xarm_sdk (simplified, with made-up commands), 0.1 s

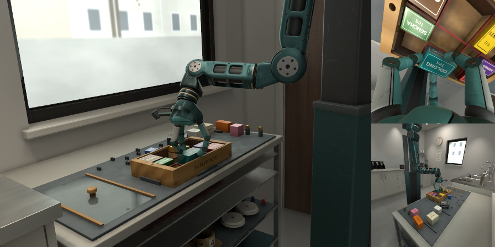R 275 258 76, 0 -1 -100, 42 -91 1, 51, tips 0 -33 152, 30 17 152, -30 17 152. Base. Camera -572 655 381, 88 -41 -22, -43 -90 -6
arm.set_servo_cartesian([275.4, 258.2, 75.6, 179.5, 0.0, 24.9])
arm.set_gripper_position(294)
arm.move_thumb(0.0, -33.2, 151.7)
arm.move_index(29.6, 17.1, 151.8)
arm.move_middle(-29.7, 17.2, 151.8)
base.move(0.0, 0.0, 0.0)

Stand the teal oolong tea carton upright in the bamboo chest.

arm.set_servo_cartesian([275.4, 258.2, 75.0, 179.5, 0.0, 24.9])
arm.set_gripper_position(308)
arm.move_thumb(0.0, -35.2, 151.7)
arm.move_index(29.9, 17.7, 151.7)
arm.move_middle(-30.1, 17.8, 151.7)
